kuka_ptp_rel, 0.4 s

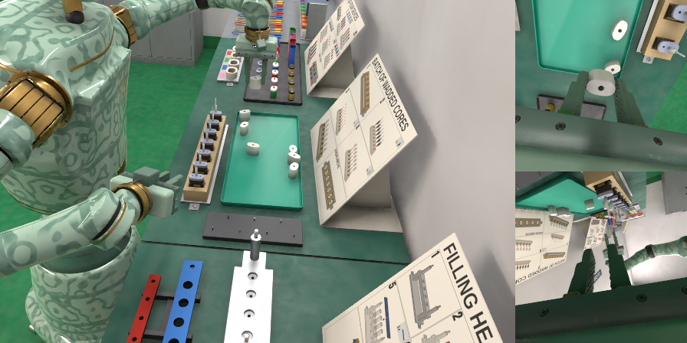R joints -32 66 45 135 152 -64 135, 359 -242 166, 26 91 -33, -96 28 1, 18. L joints 117 54 -92 109 -120 118 -77, 492 259 159, 2 1 -100, -100 4 -2, 35. Torso joints 226. Base. Camera 540 -873 678, -2 80 -60, 100 6 5

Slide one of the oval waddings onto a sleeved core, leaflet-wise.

R: PTP_REL {A1 0.02, A2 0.05, A3 -0.06, A4 -0.04, A5 0.01, A6 0.03, A7 -0.04}
L: PTP_REL {A1 -1.41, A2 3.25, A3 5.14, A4 18.37, A5 2.71, A6 0.97, A7 16.39}
L: GRIP(34.4)
